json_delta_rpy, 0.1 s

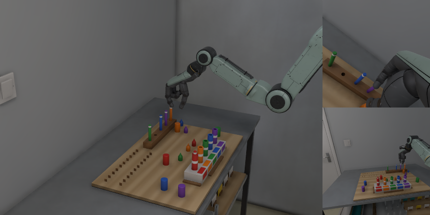R 687 126 167, -1 0 -100, 98 20 -1, 12, tips 20 34 148, 20 78 150, 8 52 89, -14 48 79. Base. Camera -293 1582 899, 54 -74 -39, -81 -59 0

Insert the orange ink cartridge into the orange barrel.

{"arm": {"position": {"x": 16.3, "y": -15.3, "z": -0.8}}}
